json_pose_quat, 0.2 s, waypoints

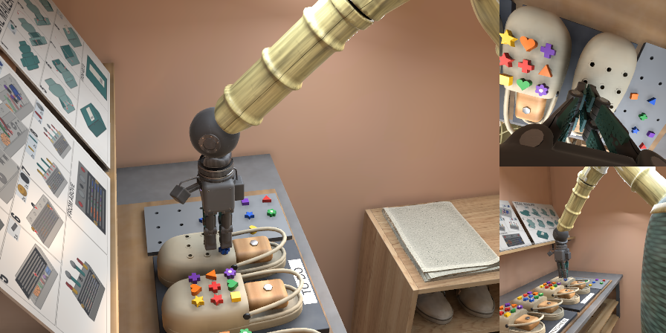R 767 -246 128, 0 0 -100, 24 -97 0, 3. Camera 657 692 870, 4 -85 -52, -100 -5 0
{"arm": {"position": [0.767, -0.246, 0.128], "rotation": [0.000, 0.993, 0.121, 0.001], "gripper": 0.003}}

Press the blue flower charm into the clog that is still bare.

{"arm": {"gripper": 0.000}}
